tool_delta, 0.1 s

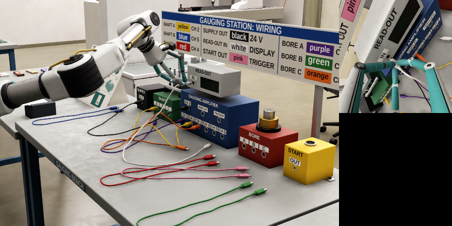R 48 390 1716, 60 70 40, -58 72 -39, 7, tips 0 -6 197, 10 5 199, -11 5 199. Base. Camera 1447, 0 28 96, 100 1 0

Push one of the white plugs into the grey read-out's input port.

R500496501501499499493t500503499i479493492m520494492 B500500500
